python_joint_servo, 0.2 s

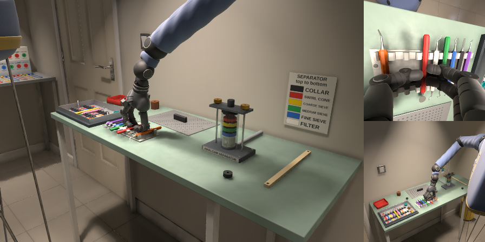R joints 70 64 -111 117 -38 -21 76, 569 -314 870, 18 25 -95, 57 76 31, 5, tips 0 -14 158, 15 13 160, -15 13 160. Torso joints 931. Base. Camera -481 -652 1267, 94 12 -32, 13 -99 0
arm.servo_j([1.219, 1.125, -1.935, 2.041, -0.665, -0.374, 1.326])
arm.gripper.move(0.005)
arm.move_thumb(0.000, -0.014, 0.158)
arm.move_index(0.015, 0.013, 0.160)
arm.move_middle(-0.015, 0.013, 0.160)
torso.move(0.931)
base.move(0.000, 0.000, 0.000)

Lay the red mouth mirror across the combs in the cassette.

arm.servo_j([1.240, 1.131, -1.939, 2.057, -0.681, -0.372, 1.341])
arm.gripper.move(0.000)
arm.move_thumb(0.000, -0.012, 0.157)
arm.move_index(0.015, 0.011, 0.159)
arm.move_middle(-0.015, 0.011, 0.159)
torso.move(0.932)
